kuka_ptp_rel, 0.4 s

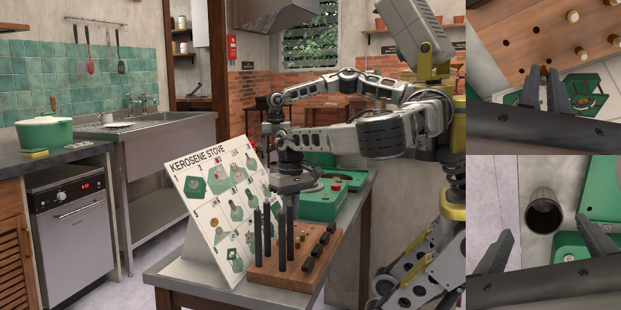R joints 107 13 -124 56 -58 77 106, 576 -129 895, -1 0 -100, -95 -30 1, 83. L joints 84 79 -93 117 85 -82 4, 360 350 828, 0 0 -100, 56 83 0, 11. Torso joints 333. Base. Camera 35 1324 1207, 44 -87 -20, -90 -44 -4

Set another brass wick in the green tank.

R: PTP_REL {A1 0.06, A2 0.02, A3 -0.01, A4 0.11, A5 -0.01, A6 -0.02, A7 0.07}
L: PTP_REL {A1 6.59, A2 -10.55, A3 -1.16, A4 4.43, A5 3.46, A6 -4.15, A7 14.65}
L: GRIP(0.0)
